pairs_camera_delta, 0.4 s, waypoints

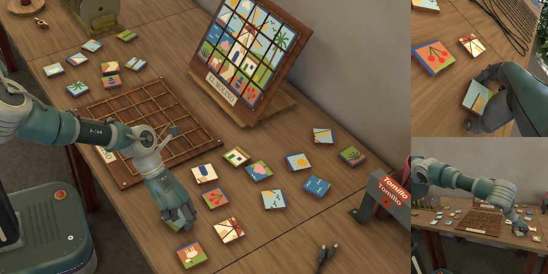R -72 190 1233, 0 70 71, 72 49 -49, 74, tips 15 2 124, 24 91 125, 6 91 125, -10 40 66, -21 39 60. Base. Camera 1848, 1 -71 -71

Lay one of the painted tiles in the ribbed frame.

position x=+0 y=+5 z=+4 grip=-1 thumb thumb_x=+0 thumb_y=+1 thumb_z=+0 index index_x=+0 index_y=-1 index_z=+0 middle middle_x=+0 middle_y=+0 middle_z=+0 ring ring_x=+0 ring_y=+0 ring_z=-1 little little_x=+0 little_y=+0 little_z=+0
